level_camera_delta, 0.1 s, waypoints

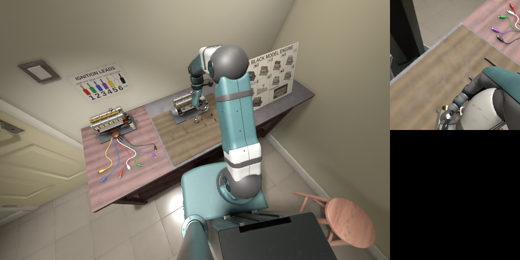R 60 644 535, 58 81 8, -64 52 -56, 7, tips 15 31 125, 16 61 126, 6 44 68. Base. Head -9 60. Camera 1709, 0 87 50, 100 0 0

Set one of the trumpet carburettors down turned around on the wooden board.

R501534462478458509493t500505499i501494499m500500500 B500500501
